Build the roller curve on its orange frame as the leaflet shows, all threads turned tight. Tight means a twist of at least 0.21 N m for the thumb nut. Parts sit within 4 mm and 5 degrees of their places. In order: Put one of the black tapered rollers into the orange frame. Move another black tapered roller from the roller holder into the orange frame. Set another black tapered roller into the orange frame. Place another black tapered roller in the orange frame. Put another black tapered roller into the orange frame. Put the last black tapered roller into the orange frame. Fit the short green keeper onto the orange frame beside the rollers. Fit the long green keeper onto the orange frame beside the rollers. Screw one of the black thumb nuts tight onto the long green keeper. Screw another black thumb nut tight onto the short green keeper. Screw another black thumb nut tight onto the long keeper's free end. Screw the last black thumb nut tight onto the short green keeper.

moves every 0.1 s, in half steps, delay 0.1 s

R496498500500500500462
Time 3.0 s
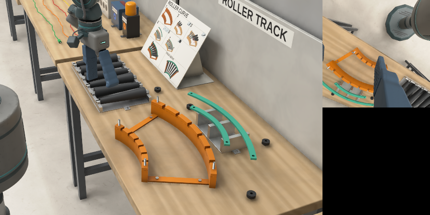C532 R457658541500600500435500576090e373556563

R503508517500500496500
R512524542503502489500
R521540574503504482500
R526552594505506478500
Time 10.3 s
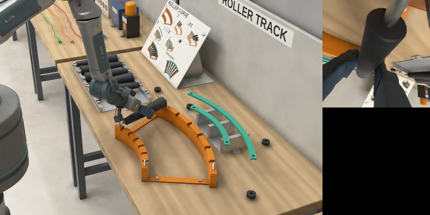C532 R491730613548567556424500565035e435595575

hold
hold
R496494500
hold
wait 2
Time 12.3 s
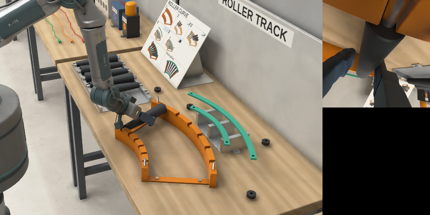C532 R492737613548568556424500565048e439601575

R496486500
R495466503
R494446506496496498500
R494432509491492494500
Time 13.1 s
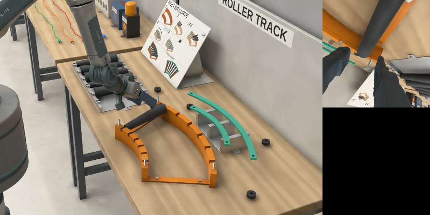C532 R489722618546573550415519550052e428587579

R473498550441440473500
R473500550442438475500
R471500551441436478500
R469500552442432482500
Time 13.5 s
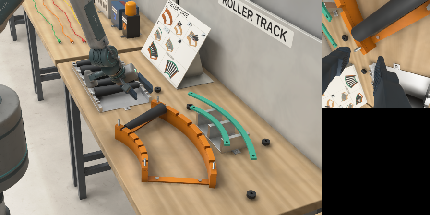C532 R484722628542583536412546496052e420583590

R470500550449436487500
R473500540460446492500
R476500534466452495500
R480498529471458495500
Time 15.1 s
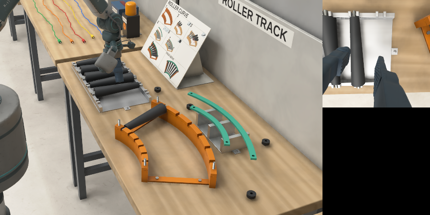C532 R464723660510599502519500402052e410587617

R475530528495456515500
R484540515499476510500
R493542507500490504500
R497528499
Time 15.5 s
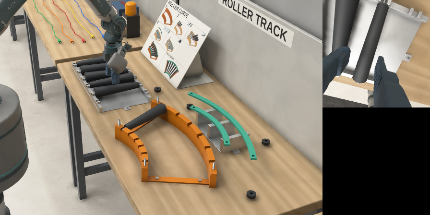C532 R460730666500600500546500411052e413594623

R499510498
R499498498
hold
hold
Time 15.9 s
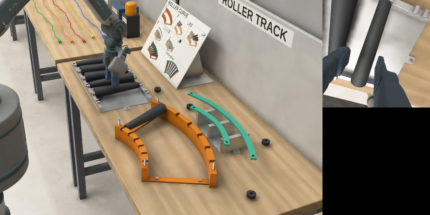C532 R460733666500600500546500411052e414596624

hold
hold
R501498497
hold
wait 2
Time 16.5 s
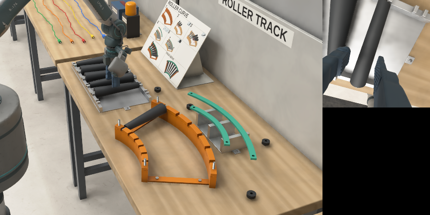C532 R460733666500600500546500411052e414596624

R499514498
R499532498
R498544501
R498542504
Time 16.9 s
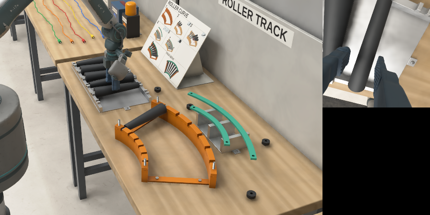C532 R460738666500600500546500411052e415599625

R495532503
R496520500500500500468
R497508499
hold
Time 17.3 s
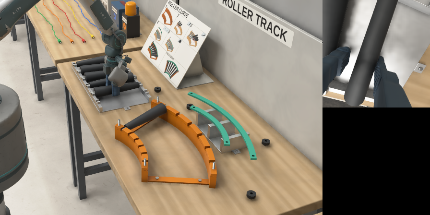C532 R460744667500600500546500411052e417604628

hold
R499498498
hold
R499492498
R499472498
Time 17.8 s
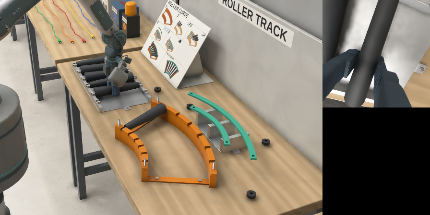C532 R460744667500600500546500411035e417604628

R501444497
R504420495502504499500
R505412490500512500500
R517426478498530501500
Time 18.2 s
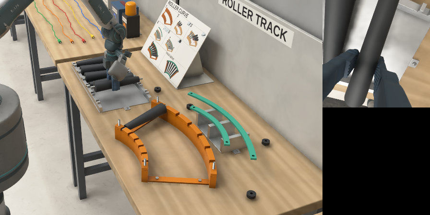C532 R460735667500600500545500411035e415598625

R530448465498550501500
R542472450499570503500
R547484440498582501500
R549492436500588500500
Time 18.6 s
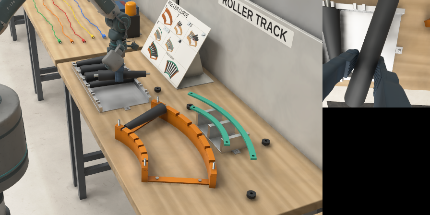C532 R466724660499600499512499401035e414592618

R548492434499588498500
R547492435497588499500
R546492434497588499500
R546494434499588498500
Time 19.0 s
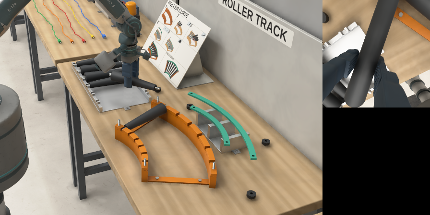C532 R476723647499600499450499413035e420592611

R545494432499588498500
R545492432499588498500
R544492430499588498500
R542492431499588498500
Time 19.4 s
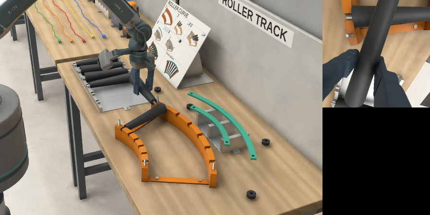C532 R486722632498600499408498461035e425592603

R541492430499590498500
R541492430499590498500
R538492429499588498500
R536496433498582497500
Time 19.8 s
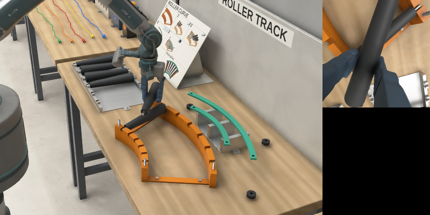C532 R495722618498600500403498525035e429594595

R530504439498574497500
R522522456498554497500
R514536473499534498500
R504544488499516498500
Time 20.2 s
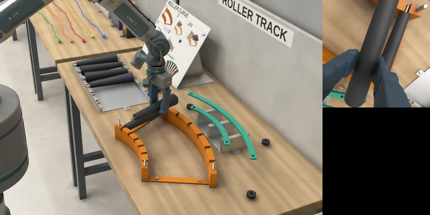C532 R502724605499600500429499570035e434597588

R498540497499506498500
R496522500
hold
R497494499
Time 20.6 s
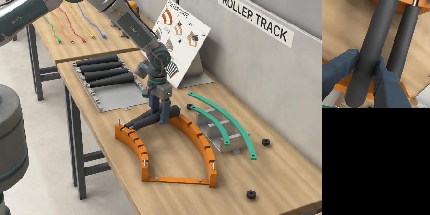C532 R503732603499600499435500576035e437602588

hold
hold
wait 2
R497494502
hold
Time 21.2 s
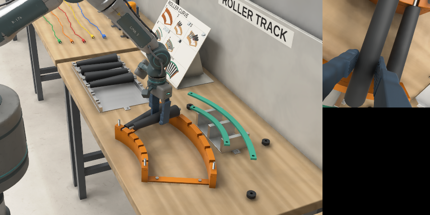C532 R503732603499600499434500575035e437602588

hold
hold
R497506499502502499500
R497516499
R497522499
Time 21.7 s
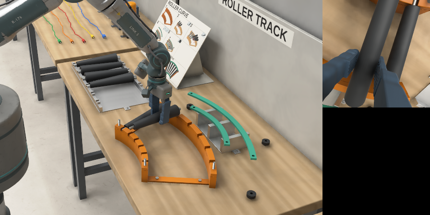C532 R503733604499600500435500576035e437602588

R497522499499500498500
R497518499
R497514502
hold
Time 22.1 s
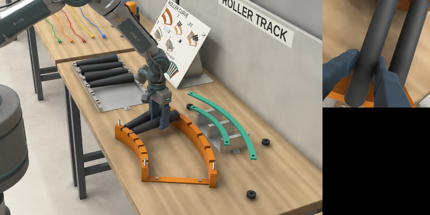C532 R503738603500600500435500576035e439605589

hold
R497498499
hold
R497498499500500500512
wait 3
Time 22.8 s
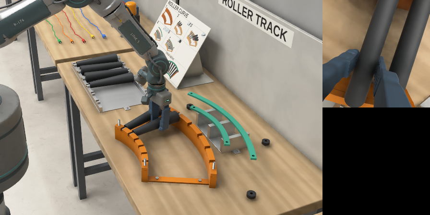C532 R503739603500600500435500576035e439606589

hold
hold
hold
hold
R496494500
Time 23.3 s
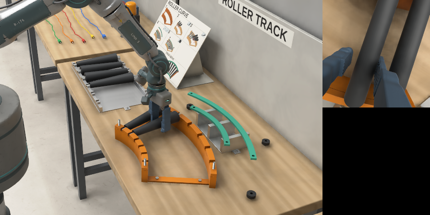C532 R503739603500600500435500576047e439606589

R497476502
R496454505
R494428509502500499500
R491416515503502498505
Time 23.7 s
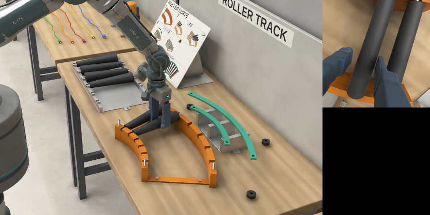C532 R503733604500600500435500576047e438603589

R483426541509504492500
R474448571513506487500
R460472598520508483500
R452486615522510479500
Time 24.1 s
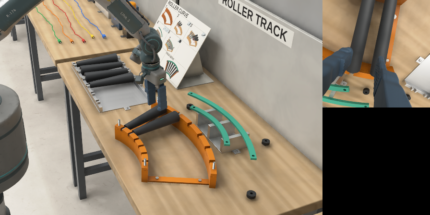C532 R499720615507600507437499578047e429592590

R446492621521512477500
R443494623521512477500
R441494620521512477500
R439494617518510477500
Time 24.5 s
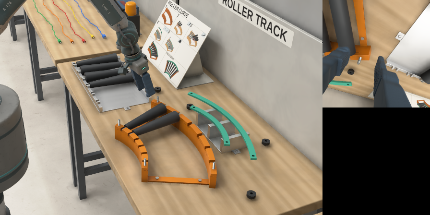C532 R488719640524595520444496583052e420585599

R436494616516508476500
R434494617515508474500
R433492615515508474500
R429492613514506473500
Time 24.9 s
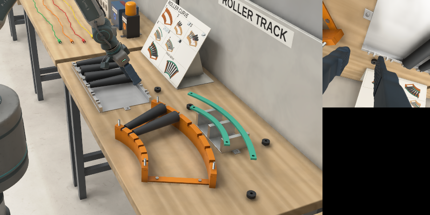C532 R475719664542586528449497586052e410583612

R427492610512506471500
R427494605512506471500
R431500593512506474500
R440512578509504478500
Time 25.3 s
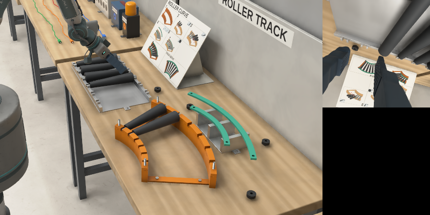C532 R461718686559574532453499588052e398586628

R458532550507502484500
R478548525505500490500
R493552507
R497544499
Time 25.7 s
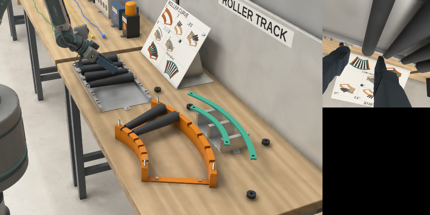C532 R453726696567566534455501589052e392595641

R498524497
hold
R501498497
R501498497
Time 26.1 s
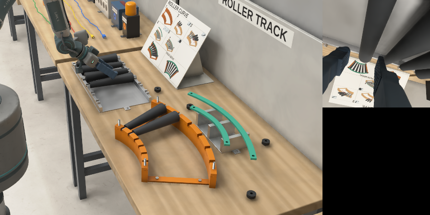C532 R453731696567566534454500589052e393600644

hold
hold
R500498496
R501498494
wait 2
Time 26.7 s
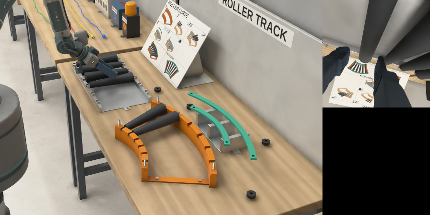C532 R453731696567566534454500589052e393600644

hold
R501514497
R502532496
R503544493501500502500
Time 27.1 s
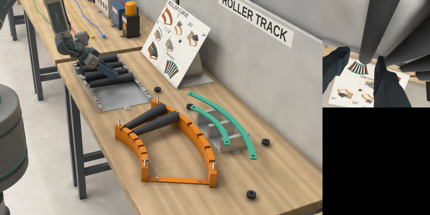C532 R453733696567566534454500589052e394601644

R502542492
R502530492
R501518494500500500468
R501508494
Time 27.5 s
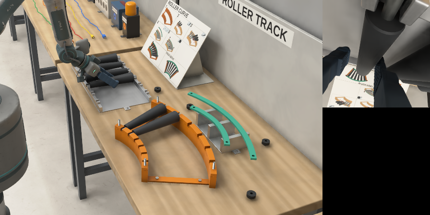C532 R454741695567566534454500589052e396608647

hold
hold
R499494498
R499472498
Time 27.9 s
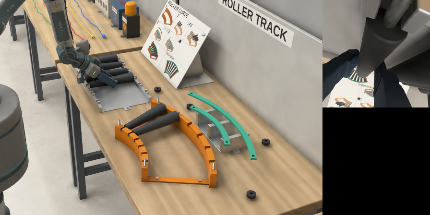C532 R454742695567566534454500589035e397609648

R501444497
R505418492
R513410483
R530426462499498498500
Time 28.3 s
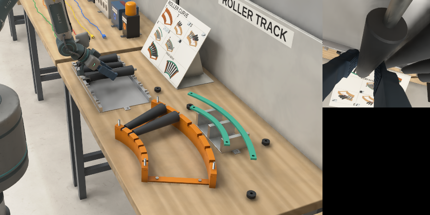C532 R454731694566566534454500589035e395601644

R547448440
R564472417499496498500
R571484403
R573494395498498501500
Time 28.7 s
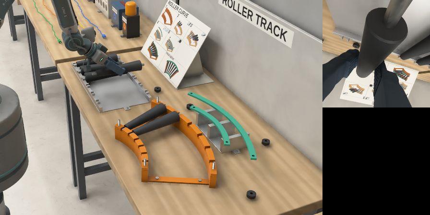C532 R465722681566566536452501588035e400591632

R571494391
R568494391501500502500
R566492390
R565492389
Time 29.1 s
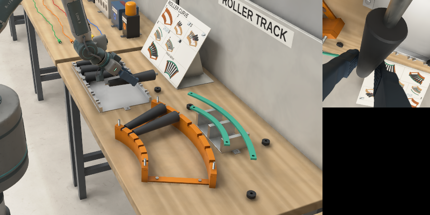C532 R480721659564567537451500587035e412589618

R562492388501500502500
R558494386
R555492385
R553494384502502499500
